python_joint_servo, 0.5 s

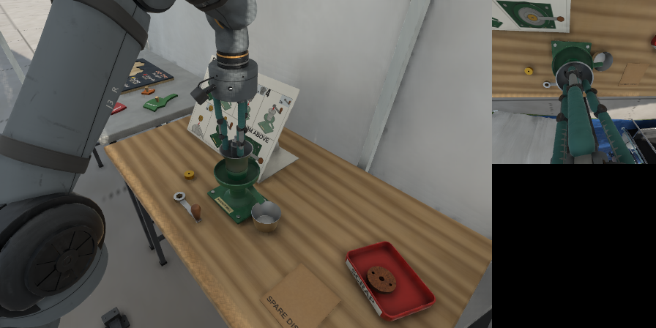R joints 34 -60 39 78 -20 73 -40, 580 101 193, 0 1 -100, 71 -70 0, 36. Torso joints 767. Base. Camera 252 -338 573, 49 60 -63, 77 -64 -1
arm.servo_j([0.602, -1.051, 0.687, 1.361, -0.349, 1.280, -0.705])
arm.gripper.move(0.036)
torso.move(0.767)
base.move(0.000, 0.000, 0.000)

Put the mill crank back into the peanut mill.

arm.servo_j([0.524, -0.998, 0.569, 1.325, -0.425, 1.479, -0.986])
arm.gripper.move(0.054)
